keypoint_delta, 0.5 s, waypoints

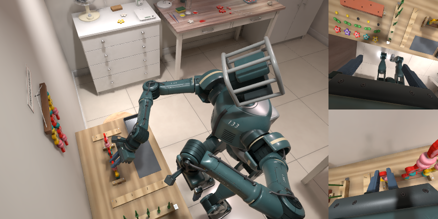R -236 996 520, -65 71 -28, -39 1 92, 19. L 86 797 341, 0 100 0, -41 0 91, 110. Base. Camera 1165, 0 76 65, 100 0 0

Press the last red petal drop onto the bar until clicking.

R500498499505500491495500513 L501500500499499500499499500 B500500500
